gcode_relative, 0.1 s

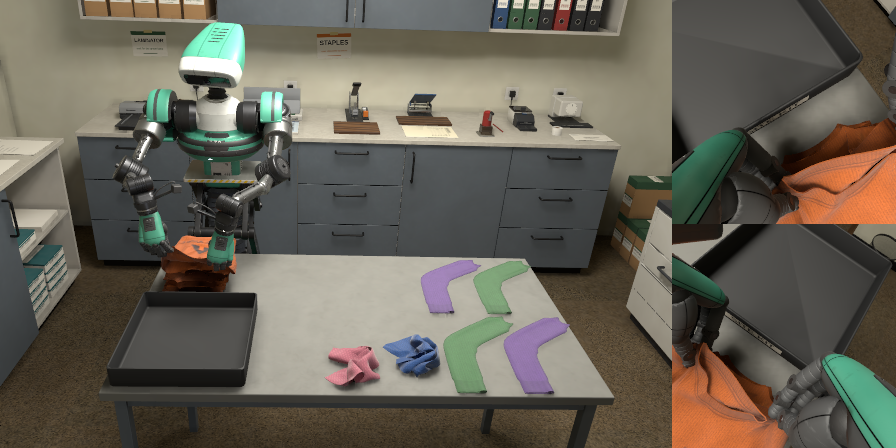R 577 -86 157, -49 17 -85, 87 12 -48, 0, tips 14 51 120, 23 51 124, 4 53 124, -12 49 122, -28 51 109. L 575 45 112, -61 -23 -76, -79 8 61, 0, tips 14 -40 125, 21 -52 126, 2 -49 125, -13 -47 121, -28 -49 109. Base. Camera 2142 345 1012, -90 5 -44, 4 100 3

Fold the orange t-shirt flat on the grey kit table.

T2 G91 G1 X-1.2 Y1.0 Z5.6 A0.1 B-1.1 C-0.5 S0.0
